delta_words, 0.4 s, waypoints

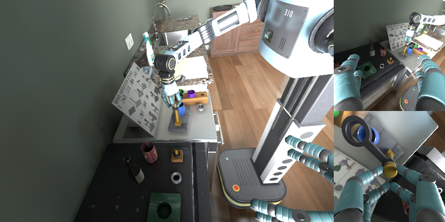R -48 493 582, 0 100 0, 54 0 -84, 22, tips 18 -18 131, 19 20 131, -19 7 127, -19 -5 127. L 148 277 111, -63 36 68, 70 -11 71, 112, tips 19 66 131, 19 -66 131, -19 -66 131, -19 66 131. Base. Camera 677, -10 67 73, 99 15 0

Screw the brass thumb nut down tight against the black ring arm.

R left 2 away 18 cw 62 close 15t500508498i500486495m500499499r500501499 L right 0 tipaway 0 B500500500
